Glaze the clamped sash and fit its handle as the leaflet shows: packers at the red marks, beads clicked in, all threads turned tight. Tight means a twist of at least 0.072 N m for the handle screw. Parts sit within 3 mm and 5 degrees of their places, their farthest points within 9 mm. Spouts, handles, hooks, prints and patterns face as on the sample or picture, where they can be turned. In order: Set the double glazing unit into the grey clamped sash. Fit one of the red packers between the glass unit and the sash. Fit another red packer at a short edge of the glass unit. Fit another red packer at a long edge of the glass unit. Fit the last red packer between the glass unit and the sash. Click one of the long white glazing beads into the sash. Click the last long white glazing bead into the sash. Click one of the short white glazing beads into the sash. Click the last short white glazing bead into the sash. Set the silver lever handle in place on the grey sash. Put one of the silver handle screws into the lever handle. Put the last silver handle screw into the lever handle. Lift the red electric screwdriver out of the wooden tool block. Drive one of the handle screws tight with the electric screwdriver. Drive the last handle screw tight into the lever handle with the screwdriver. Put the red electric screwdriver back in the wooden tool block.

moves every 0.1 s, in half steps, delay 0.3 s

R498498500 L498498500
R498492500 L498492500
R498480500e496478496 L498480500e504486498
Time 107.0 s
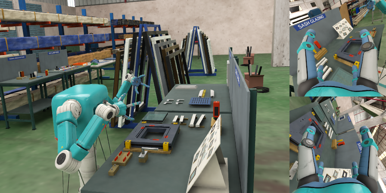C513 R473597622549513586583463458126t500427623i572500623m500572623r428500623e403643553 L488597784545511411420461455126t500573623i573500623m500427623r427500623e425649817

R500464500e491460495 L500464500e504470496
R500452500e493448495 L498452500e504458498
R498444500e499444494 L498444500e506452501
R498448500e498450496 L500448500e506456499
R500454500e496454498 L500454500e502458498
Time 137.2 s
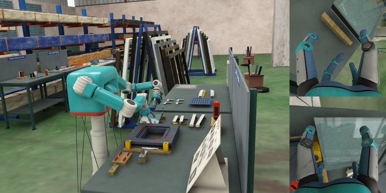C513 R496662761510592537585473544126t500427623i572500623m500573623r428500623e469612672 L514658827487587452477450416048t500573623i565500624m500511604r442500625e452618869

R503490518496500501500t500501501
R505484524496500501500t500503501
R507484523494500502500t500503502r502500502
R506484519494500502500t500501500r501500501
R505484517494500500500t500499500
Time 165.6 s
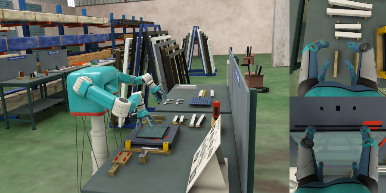C513 R496654697524597494585482549126t500427623i573500623m500573623r427500623e463600631 L529635804555582488543460419060t500537623i537500623m500464623r463500623e465603871

hold
hold
R500498500
R502498499
R502498499
R504498499
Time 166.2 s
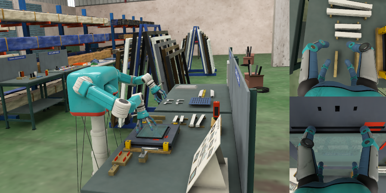C513 R496656697524597494585482549126t500427623i573500623m500573623r427500623e463601631 L530635804555582489543460419060t500537623i537500623m500464623r463500623e465603871

hold
R504496499
hold
hold
R498496499
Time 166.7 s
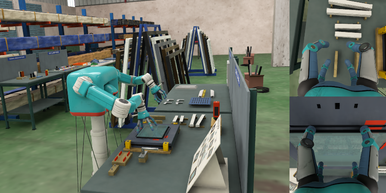C513 R497656697524597494585482549126t500427623i573500623m500573623r427500623e463601631 L529635804555582489543460419060t500537623i537500623m500464623r463500623e465603871

R494492500
R492484502
R492478502
R494478502
R496480501
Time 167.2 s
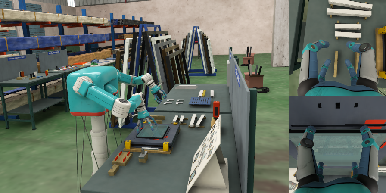C513 R497655697524597494585482549126t500427623i573500623m500573623r427500623e463601631 L530635804555582489543460419060t500537623i537500623m500464623r463500623e465603871

R498486501
hold
R498496501
hold
hold
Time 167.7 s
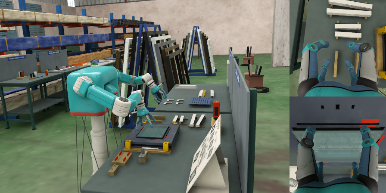C513 R496651697524597494585482549126t500427623i573500623m500573623r427500623e463599631 L530635804555582489543460419060t500537623i537500623m500464623r463500623e465603871

hold
R498494501502498499500t500509500i491500500m500491500r509500500
R497490497501496498500t500513500i487500500m500487500r512500500
R490484488500492494500t500512500i488500500m500488500r511500500
R485478477502484491500t500509500i489500500m500489500r510500500
R478476461501474489500t500506500i488500500m500488500r510500500
R474476449498466488500t500505500i488500500m500488500r510500500
R474476441494460493500t500505500i488500500m500489500r510500500
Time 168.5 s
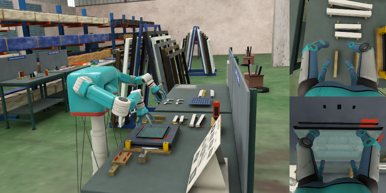C513 R495649696526596496583480552109t500439623i562500623m500561623r438500624e462598629 L530635804555582488543460419060t500537623i537500623m500464623r463500623e465603871

R477478438489456499500t500506500i488500500m500488500r510500500
R479482435487456506500t500507500i488500500m500488500r511500500
R478488434485456513500t500508500i488500500m500488500r511500500
R475490432484456517500t500509500i488500500m500488500r512500500
R472494433485456519500t500508500i495500500m500495500r512500500
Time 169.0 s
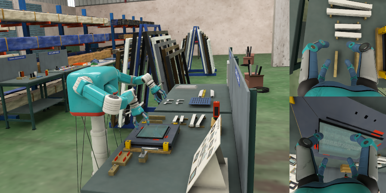C513 R490643683533594502561477576085t500448623i546500623m500546623r452500624e451589613 L529635804555582488543460419060t500537623i537500623m500464623r463500623e465603871

R467496433487456521500t500511500i495500500m500494500r506500500
R465496431489454520500t500512500i496500500r506500500e449456469
R462498430493454517500t500504499i493500498m500493498r508500498
R460502430494454514500t500514495i476500491m500477491r524500490
R458506431495456512500t500505499i495500499m500495499r506500498
